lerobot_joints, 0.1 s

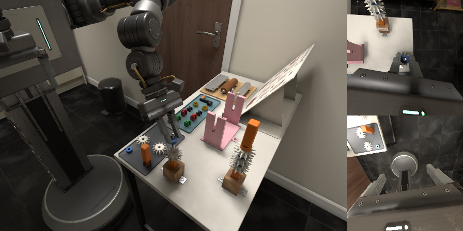R joints 146 14 -118 128 -46 35 -156, 372 -106 336, 0 0 -100, 0 -100 0, 110. L joints 106 16 -114 96 -54 -16 -28, 646 82 186, 52 -16 -84, -29 -96 0, 23. Torso joints 733. Base. Camera 855 -218 562, -44 64 -63, 83 56 -1
{"right_j1.pos": 145.9, "right_j2.pos": 14.2, "right_j3.pos": -118.2, "right_j4.pos": 127.9, "right_j5.pos": -46.4, "right_j6.pos": 35.4, "right_j7.pos": -155.9, "right_grip.pos": 100, "left_j1.pos": 105.8, "left_j2.pos": 16.1, "left_j3.pos": -113.6, "left_j4.pos": 96.5, "left_j5.pos": -54.0, "left_j6.pos": -16.2, "left_j7.pos": -27.9, "left_grip.pos": 21, "t1.pos": 733.0, "forward.pos": 0.0, "left.pos": 0.0, "turn_left.pos": 0.0}

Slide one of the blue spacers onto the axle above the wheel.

{"right_j1.pos": 145.9, "right_j2.pos": 14.2, "right_j3.pos": -118.3, "right_j4.pos": 127.9, "right_j5.pos": -46.4, "right_j6.pos": 35.4, "right_j7.pos": -155.9, "right_grip.pos": 100, "left_j1.pos": 102.3, "left_j2.pos": 15.8, "left_j3.pos": -114.7, "left_j4.pos": 95.5, "left_j5.pos": -51.8, "left_j6.pos": -19.2, "left_j7.pos": -29.4, "left_grip.pos": 15, "t1.pos": 733.0, "forward.pos": -0.1, "left.pos": 0.0, "turn_left.pos": 0.0}
